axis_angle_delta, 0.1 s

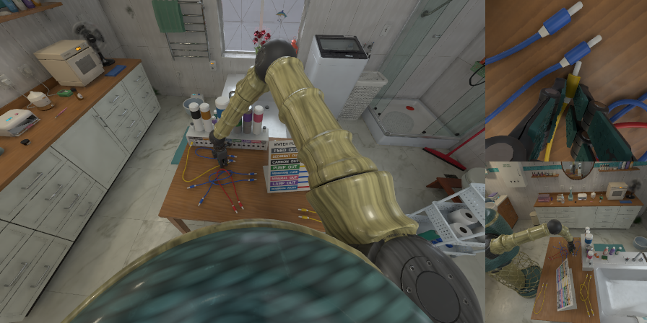R 772 -104 819, 1 -4 -100, -99 -16 0, 12. Base. Head -18 52. Camera 122 -23 1661, 59 -19 -79, -31 -95 0

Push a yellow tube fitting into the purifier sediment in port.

position: 0.0 0.1 1.0; gripper: 0.0
base: 0.0 0.0 0.0
